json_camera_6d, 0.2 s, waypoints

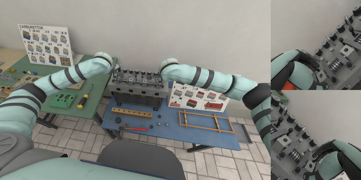R 139 -50 597, 1 59 80, 15 -80 59, 38, tips 13 14 104, 18 64 105, 4 65 105. L -108 -79 620, 1 60 80, -16 79 -59, 38, tips 13 -14 104, 18 -64 105, 3 -65 106. Base. Head 9 51. Camera 1457, -1 -59 -80
{"right": {"position": [0.139, -0.050, 0.597], "rotation": [-0.988, -0.118, 0.099, 0.154, -0.795, 0.587], "gripper": 0.038, "thumb": [0.013, 0.014, 0.104], "index": [0.018, 0.064, 0.105], "middle": [0.004, 0.065, 0.105]}, "left": {"position": [-0.108, -0.079, 0.620], "rotation": [0.988, 0.120, -0.099, -0.155, 0.794, -0.588], "gripper": 0.038, "thumb": [0.013, -0.014, 0.104], "index": [0.018, -0.064, 0.105], "middle": [0.003, -0.065, 0.106]}, "base": [0.000, 0.000, 0.000], "head": [0.162, 0.891]}

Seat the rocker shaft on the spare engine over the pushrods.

{"right": {"position": [0.137, -0.042, 0.607], "rotation": [-0.988, -0.117, 0.099, 0.153, -0.796, 0.585], "gripper": 0.038, "thumb": [0.013, 0.013, 0.104], "index": [0.018, 0.064, 0.105], "middle": [0.004, 0.064, 0.105]}, "left": {"position": [-0.108, -0.071, 0.631], "rotation": [0.988, 0.119, -0.099, -0.154, 0.794, -0.588], "gripper": 0.039, "thumb": [0.013, -0.014, 0.104], "index": [0.018, -0.065, 0.105], "middle": [0.003, -0.065, 0.105]}, "base": [0.000, 0.000, 0.001], "head": [0.164, 0.891]}
